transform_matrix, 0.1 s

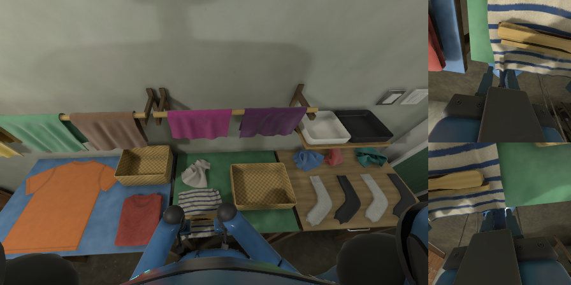R 252 -60 824, -12 0 -99, 6 -100 -1, 29. L 250 134 824, -12 0 -99, 0 -100 0, 30. Base. Head -3 52. Camera 105 -4 1684, 62 -3 -78, -5 -100 0
right matrix: 0.991 0.061 -0.122 0.252 0.062 -0.998 0.002 -0.060 -0.122 -0.010 -0.992 0.824; gripper: 0.029
left matrix: 0.993 -0.002 -0.121 0.250 -0.002 -1.000 0.000 0.134 -0.121 0.000 -0.993 0.824; gripper: 0.030
base: 0.000 0.000 0.000
head: -0.053 0.900

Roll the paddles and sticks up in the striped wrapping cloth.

right matrix: 0.993 0.004 -0.122 0.250 0.004 -1.000 0.003 -0.059 -0.122 -0.004 -0.993 0.810
left matrix: 0.993 -0.002 -0.121 0.248 -0.002 -1.000 -0.002 0.132 -0.121 0.002 -0.993 0.810
